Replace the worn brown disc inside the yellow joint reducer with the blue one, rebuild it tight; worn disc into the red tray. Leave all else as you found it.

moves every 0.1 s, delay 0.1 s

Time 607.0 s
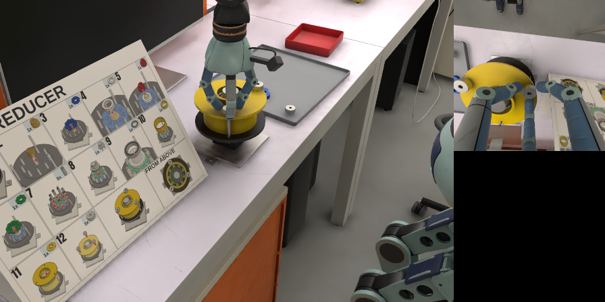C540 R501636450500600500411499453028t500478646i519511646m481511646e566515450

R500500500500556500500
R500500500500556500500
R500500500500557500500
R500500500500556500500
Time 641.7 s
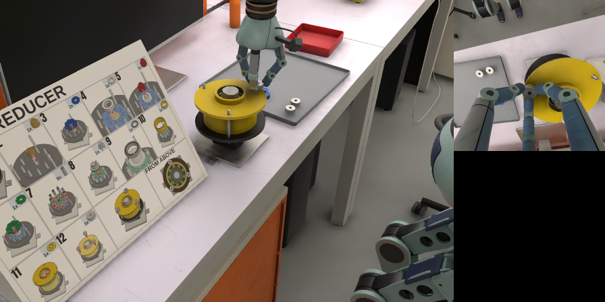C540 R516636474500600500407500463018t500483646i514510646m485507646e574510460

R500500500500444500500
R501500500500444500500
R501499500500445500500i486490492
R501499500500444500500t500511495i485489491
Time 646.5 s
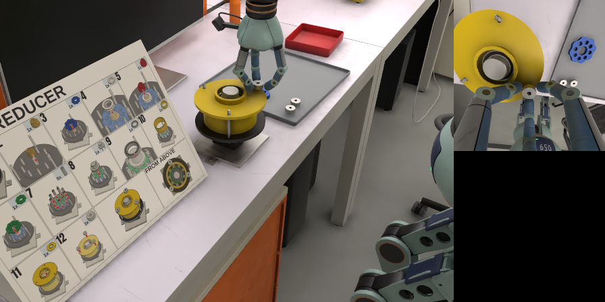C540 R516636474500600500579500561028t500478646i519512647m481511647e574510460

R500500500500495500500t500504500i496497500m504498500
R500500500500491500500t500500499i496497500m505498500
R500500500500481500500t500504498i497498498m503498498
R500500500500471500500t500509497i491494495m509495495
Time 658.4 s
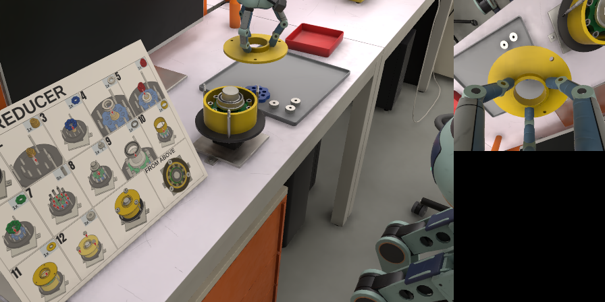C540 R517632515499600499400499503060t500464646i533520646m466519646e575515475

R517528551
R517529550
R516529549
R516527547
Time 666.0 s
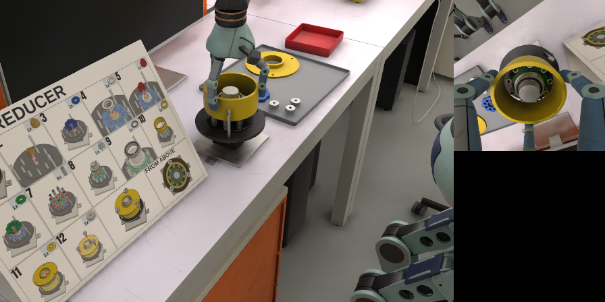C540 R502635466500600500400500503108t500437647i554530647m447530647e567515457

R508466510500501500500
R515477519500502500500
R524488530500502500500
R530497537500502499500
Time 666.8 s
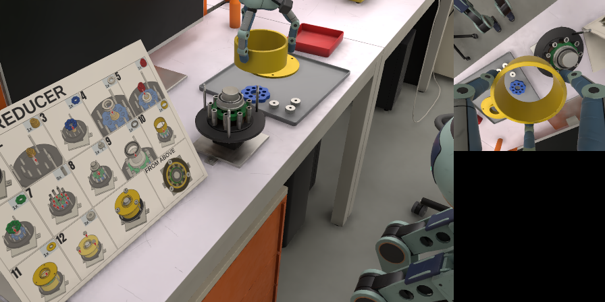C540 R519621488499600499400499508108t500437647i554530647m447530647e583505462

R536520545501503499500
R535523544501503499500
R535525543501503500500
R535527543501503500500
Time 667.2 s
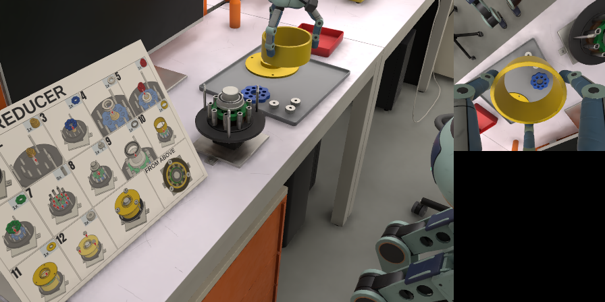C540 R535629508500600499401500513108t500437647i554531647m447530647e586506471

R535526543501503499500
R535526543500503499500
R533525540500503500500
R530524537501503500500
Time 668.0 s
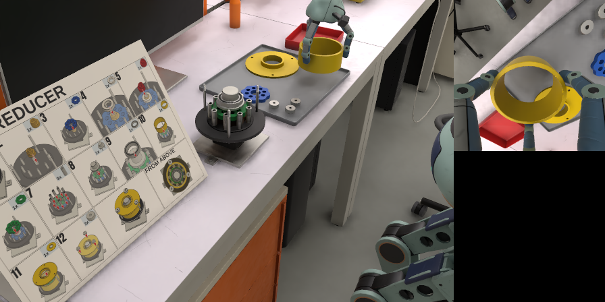C540 R560651540500600499402500520108t500437647i554531647m447530647e587520494

R500521500
R499514500
R500506500
R500502499
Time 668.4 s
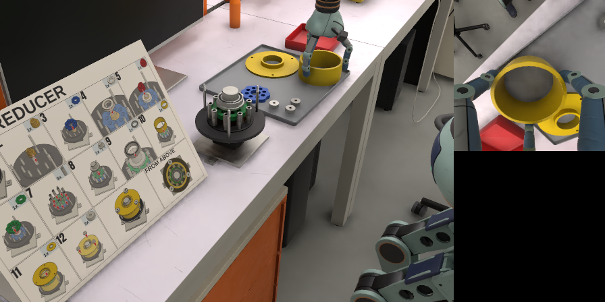C540 R561660541500600500402500520108t500437647i554530647m447530647e584525499

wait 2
R500501500t500509501i485493500m515493500
Rt500503500i495498500m505498500
Rt500499500i501501500m499501500
Rt500497500i503502500m497502500
Rt500495500i504502500m496502500
Rt500491500i508505500m491505500
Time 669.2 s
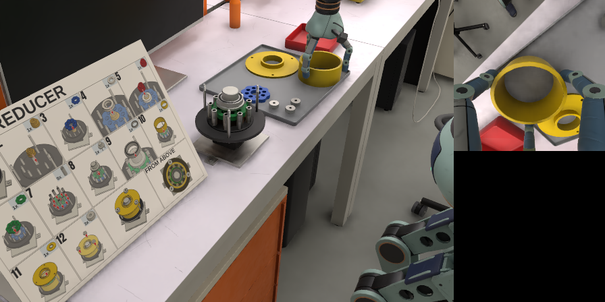C540 R561661541500600500402500520112t500435647i556532647m446531647e584526499

Rt500494500i506504500m493504500
hold
hold
hold
hold
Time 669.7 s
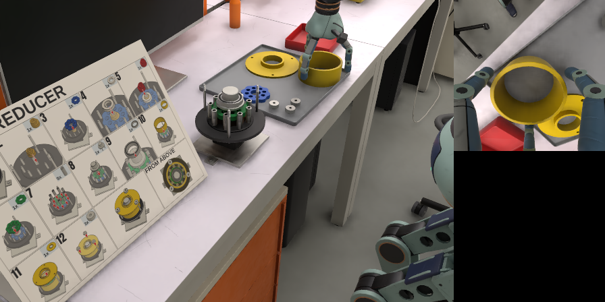C540 R561661541500600500402500520128t500427647i562536647m438536647e584526499

hold
R500498500
R500492500
R500485500
R500481500
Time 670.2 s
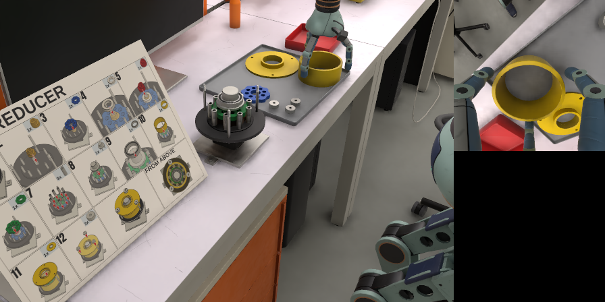C540 R561659541500600500402500520128t500427647i562536647m438536647e584525498

R500481500
R500488500
hold
hold
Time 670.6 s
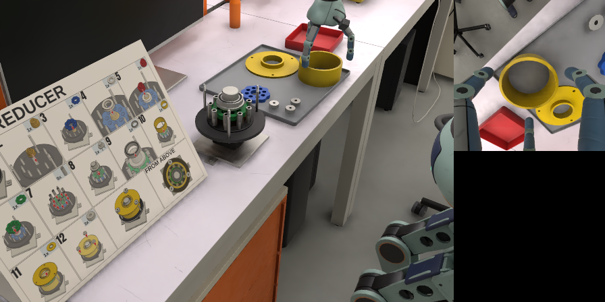C540 R561652541500600500402500520128t500427647i562536647m438536647e587520495

hold
R497490496t500513500i490494500m510494500
R493480491
R485478482500499500500i490494500m510494500
R478482472500498500500t500505500i490494500m510494500
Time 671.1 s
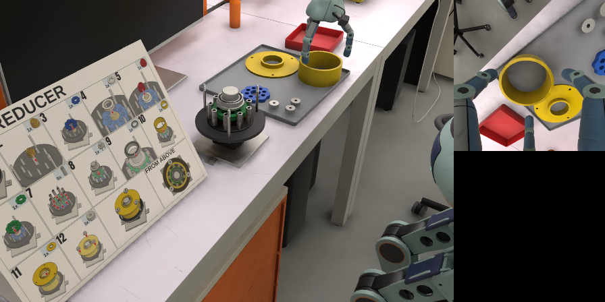C540 R560648539500600500402500520111t500437647i556532647m445532647e587518492

R470482464500498500500t500503500i490494500m510494500
R466480458499497500500t500504500i490494500m510494500
R464478456499497500500t500506500i490494500m510494500
R464478456499497500500t500508500i490494500m510494500
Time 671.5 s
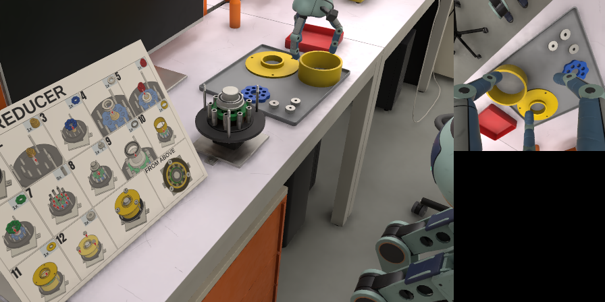C540 R548640524500600500401500517091t500442647i545526647m456525647e585511481

R463479455499497500500t500509500i490494500m511494500
R463481455500497501500t500508500i489494500m510494500
R462484454500497501500t500511500i495498500m505498500
R462487453499497500500t500512500i495498500m504498500
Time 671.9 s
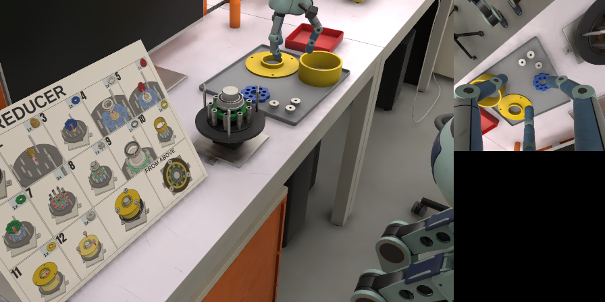C540 R532631505500600501401500513067t500452647i533519647m467519647e584507470

R462491454499496500500t500512500i498499500
R461495453499496501500t500502499i494496499m506496499
R462497455499497501500t500504500i499499500m501499500
R465498457499498500500
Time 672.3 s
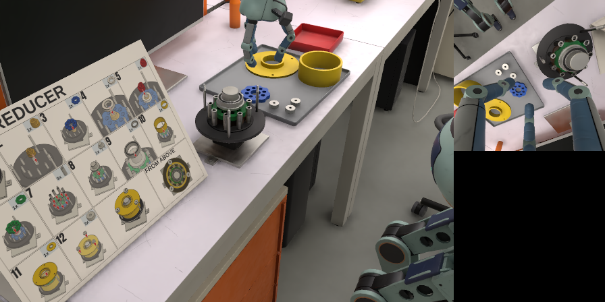C540 R516626484500600501400500507052t500465647i529517647m471517647e579508462

R471500464499498500500
R478503473499498501500m499501500
R487512485
R494521493
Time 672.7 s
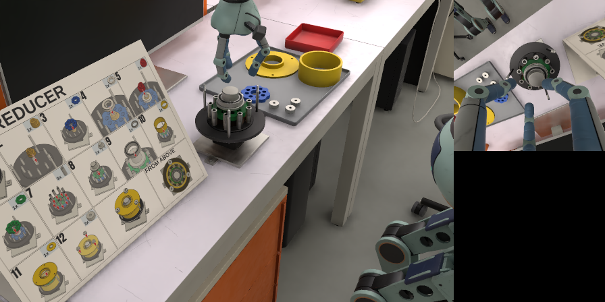C540 R503626468500600500400500504049t500467647i528516647m472516647e572511456

R497523498
R499520500
R500512500
hold
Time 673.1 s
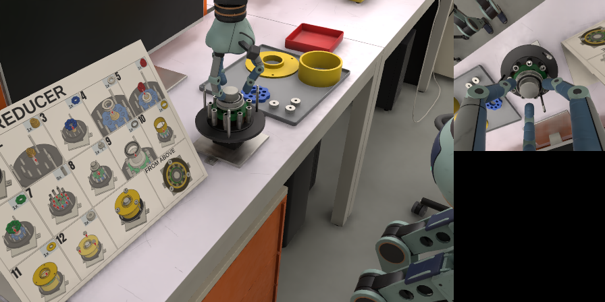C540 R502635466500600500400500504050t500467647i528516647m471517647e567515457

hold
R500500500500499500500
hold
hold
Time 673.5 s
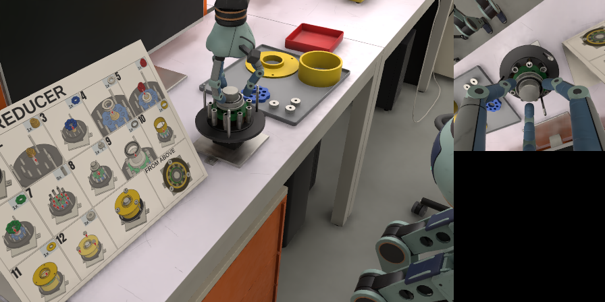C540 R502636466500600500400500504050t500467647i528516647m471517647e566516457

Rt500506500i495497500m504497500
hold
Rt500506500m504497500
Rt500506500i495497500m505498500
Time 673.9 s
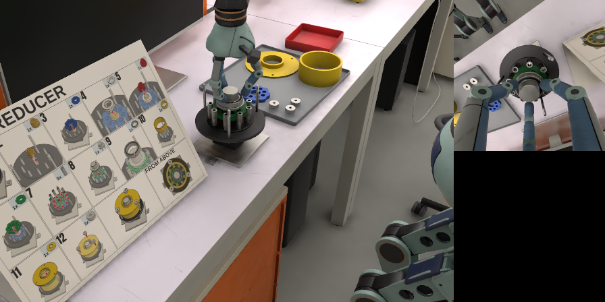C540 R502636466500600500400500503041t500472647i524514647m474514647e566516457

Rt500506500i495497500m505498500
Rt500506500m505498500
Rt500501500i495497500m504497500
Rt500504499i497498499m503498499
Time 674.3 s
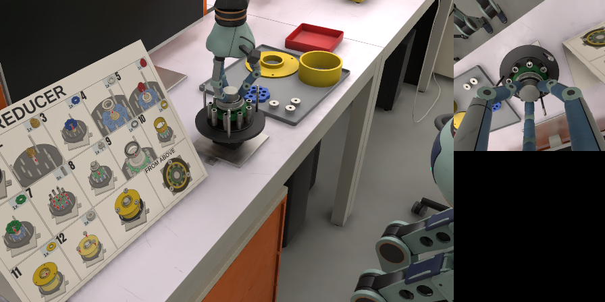C540 R502636466500600500400500503032t500477648i521512647m479513647e566516457

Rt500508497i491495496m508495497
Rt500513495i487493493m513493494
Rt500513494i485492492m514492493
hold
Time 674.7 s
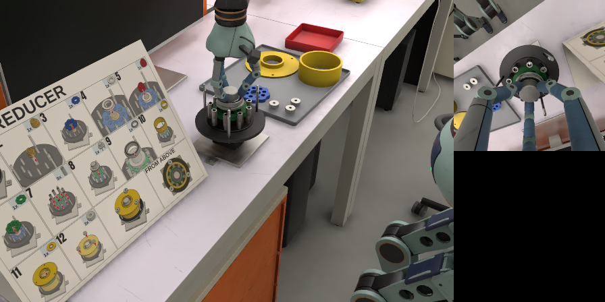C540 R502636466500600500400500503030t500478647i519512647m479512647e566516457

Rt500510495i489493494m512493494
Rt500508497i491494496m510494496
hold
R500498500
R500491500
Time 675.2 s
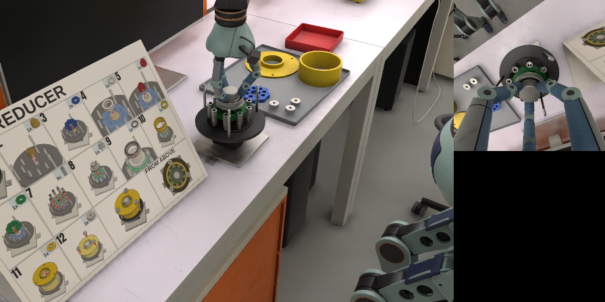C540 R502636466500600500400500503030t500478647i520512646m479512647e566516457

R500483500
R501473500
R501466501
R502461502t500510496i489492495m512493494
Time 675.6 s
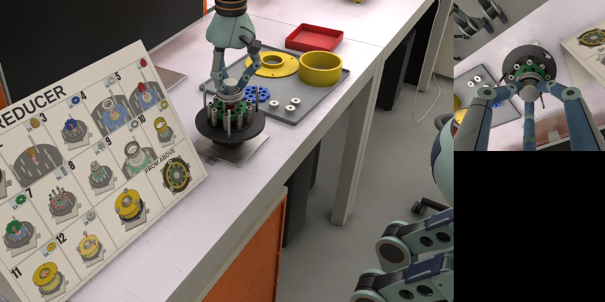C540 R502630466500600500400500503030t500478647i520512647m479512647e569513456

R505462506t500511495i487492493m514492493
R512473515i487491493
R520486525
R529495535
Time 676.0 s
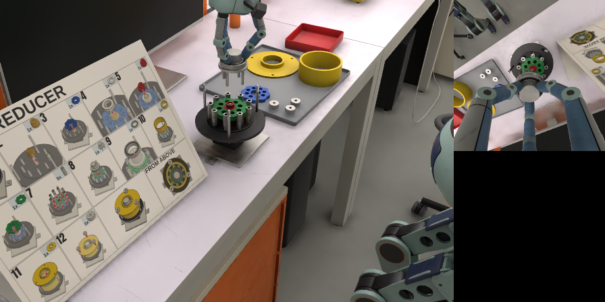C540 R504615469500600500400500503029t500478647i520511646m480512646e577507456

R534500542
R537505546
R538509547
R538512546
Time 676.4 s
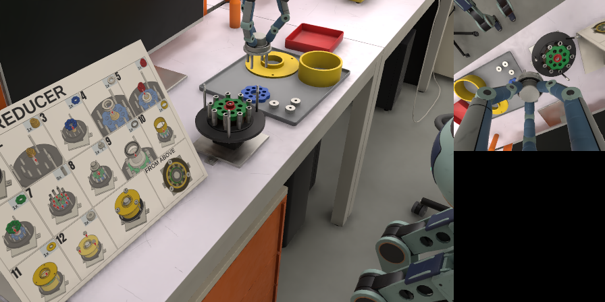C540 R518615487499600499400499503029t500478647i520511646m480512646e585503461

R538514546
R538516547
R538517547
R538517546
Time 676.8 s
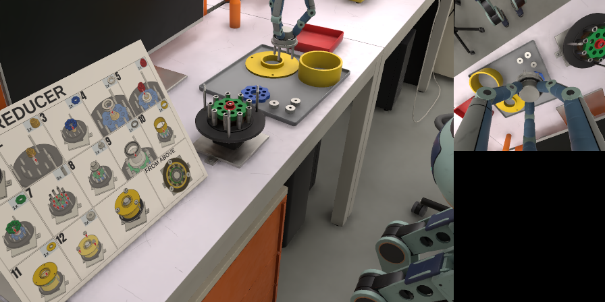C540 R534621507499600499400499503029t500478647i520511646m480512646e589503468

R538516546
R537516545
R535517544i486493493
R530519537
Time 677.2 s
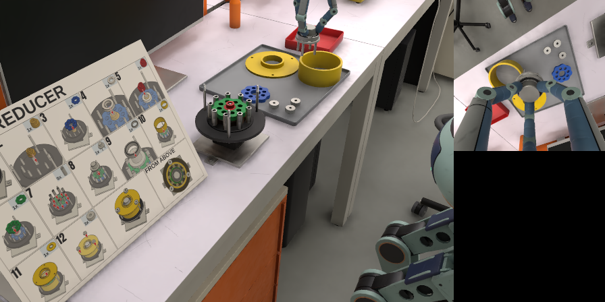C540 R552629529499600499400499503029t500478647i520511646m480512646e591508481

R524522529
R514530518
R506537508
R502536503
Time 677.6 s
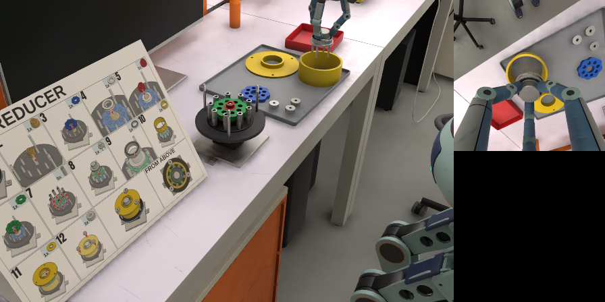C540 R561638540499600499400500503029t500478647i519511646m480512646e591513488

R500529500
R500521499
R500514500
R500507500
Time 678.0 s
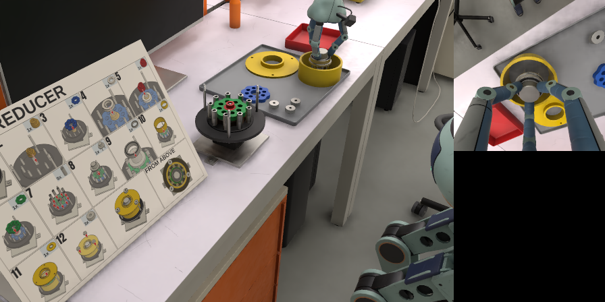C540 R561652541500600499400500503029t500478647i519511646m480512646e587520495

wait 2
Rt500506498i493496497m507496497
Rt500500499i499500500m501500500
Rt500498500i502501500m498501500
Rt500496500i503502500m497502500
Rt500490500i508505500m492505500
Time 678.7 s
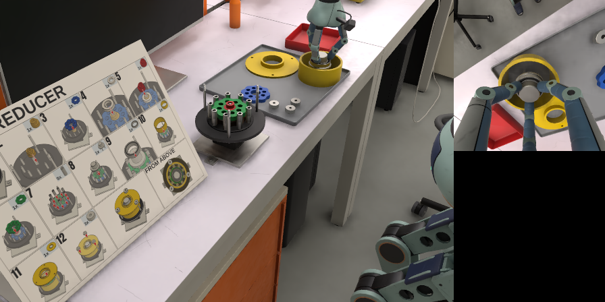C540 R561653541500600500400500503032t500477647i521512647m478513647e586521495

Rt500490500i508505500m492505500
Rt500493500i506503500m495503500
Rt500498500
hold
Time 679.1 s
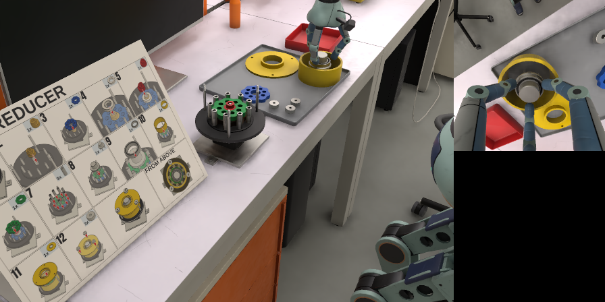C540 R561654541500600500400500503050t500467647i528517646m471517647e586521495

hold
R500494500
R500484500
R500483500
R500491500
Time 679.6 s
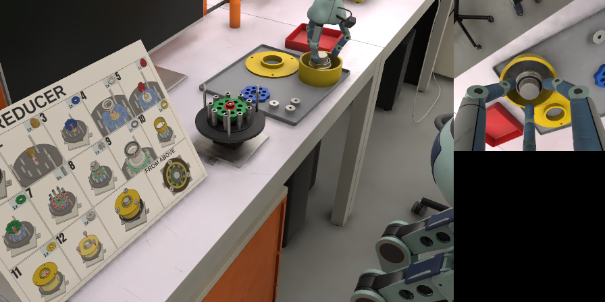C540 R561650541500600500400500503051t500467647i529517646m471517647e587519494

R500498500
hold
hold
R496492496500498500500t500488500i511506500m490506500
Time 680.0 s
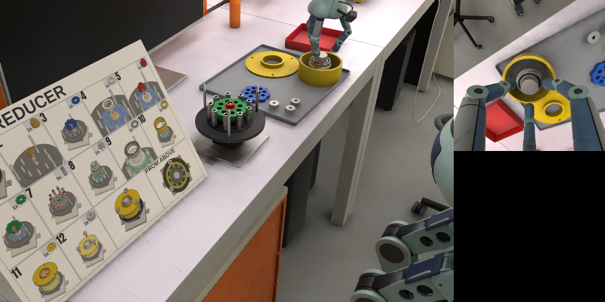C540 R561648541500600500400500503051t500467647i529517646m471517647e588518493

R492484490500495500500t500482500i515509500m485508500
R484484480500490500500t500484500i514508500
R477488471500484500500
R469489463500480500500
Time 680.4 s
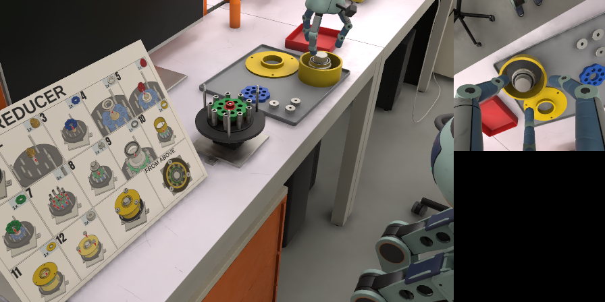C540 R558643536500600500400500495079t500451647i541523647m459523647e588514488

R465488457500477500500
R463487455500475500500
R462486454499475500500
R461486454499475500500
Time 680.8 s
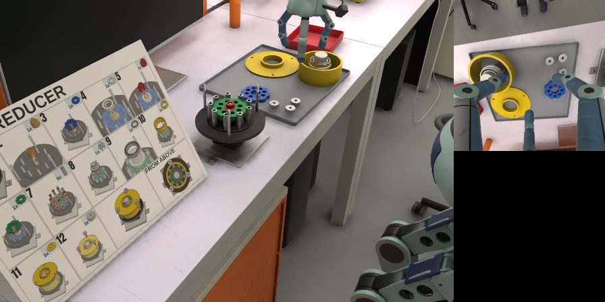C540 R543638518500600501407500463085t500449647i544525647m456525647e585510478

R462487453499475500500
R462486453499474500500
R462487453499474501500
R463490455499476501500
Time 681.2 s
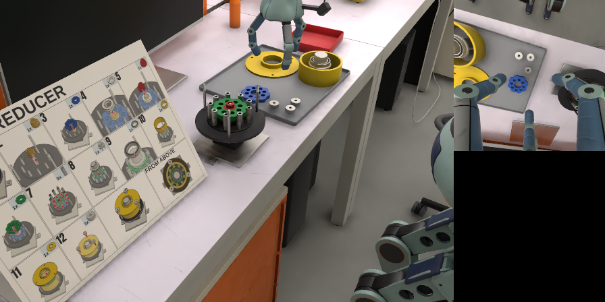C540 R527632498501600500428501430085t500449647i544525646m456525647e581508468

R464493456499476500500
R464495457500476500500
R466498459500478501500
R472506466499482501500
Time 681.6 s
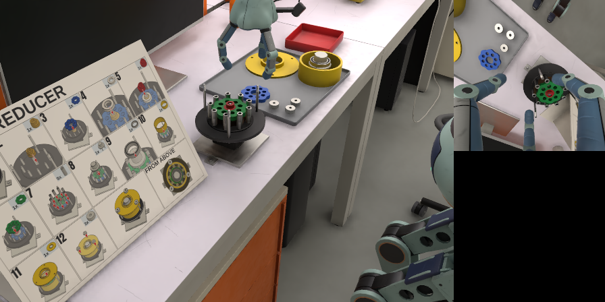C540 R511628478500600501459501409085t500449647i544525646m456525647e575509460

R479514474499486500500
R488520485499492500500
R495521495
R499513500
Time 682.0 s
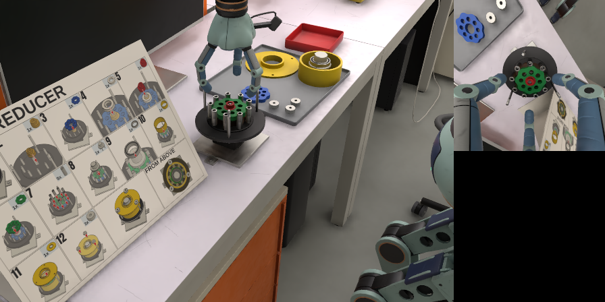C540 R502633466501600500479500402085t500449647i544525646m456525647e568515456

R500505500500500501500
hold
hold
R500509501
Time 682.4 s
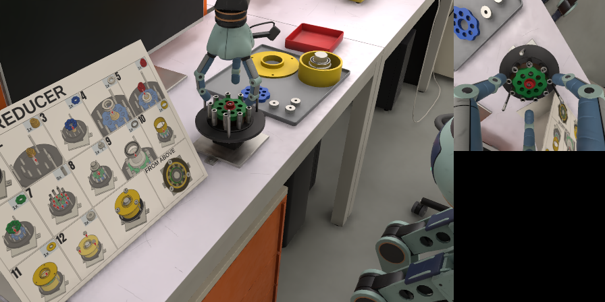C540 R502637466500600500479500402085t500449647i544525646m456525647e566516457

R500518501
R500522500
R500519499
R501511499
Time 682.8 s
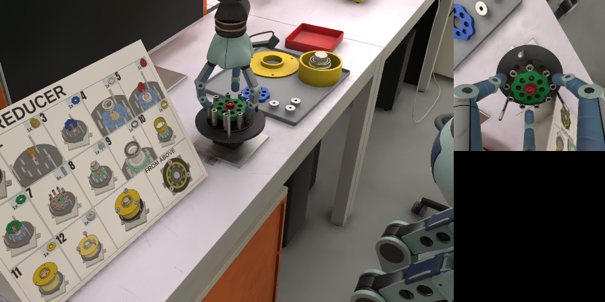C540 R502644466500600500479500402085t500449647i544525646m456525647e562520458

R500503500
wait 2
Rt500505500i496497500m505498500
hold
Rt500505500i496498500
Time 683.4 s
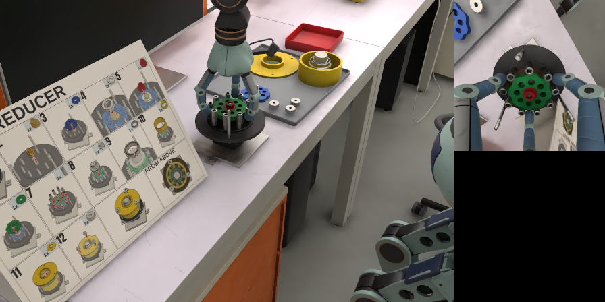C540 R502646466500600500479500402084t500450647i544525647m457525647e562520458

Rt500505500i495498500m504497500
Rt500505500i495498500m504497500
Rt500505500m504497500
Rt500505500i500499500m500501500
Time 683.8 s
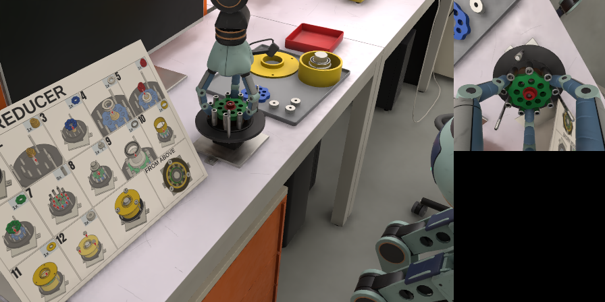C540 R502646466500600500479500402072t500456647i538522647m461522647e562520458

Rt500505500i501500500m500501500
Rt500505500
Rt500502499i495497499m505496499
Rt500505498i489494498m510493498
